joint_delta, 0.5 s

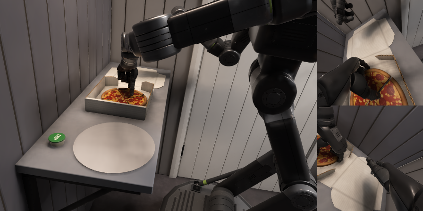R joints 15 22 -12 114 21 -85 11, 457 -212 922, 0 0 -100, 98 18 0, 0, tips 65 96 80, 23 80 105, 5 84 111, -13 78 106, -32 69 91. L joints 65 15 -92 73 69 -49 -2, 472 -19 828, -9 18 -98, -45 87 20, 53, tips 15 0 125, 15 -93 126, 6 -43 68, -10 -41 61, -22 -40 55. Torso joints 385. Base. Camera 161 826 1248, 19 -86 -47, -96 -27 12

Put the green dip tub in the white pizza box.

R499500499500499501500500t499500499i500500501r500500500l500501501 L547616493662393480636489t500491499i500509499m500500506r500501505l501501505 B500500500
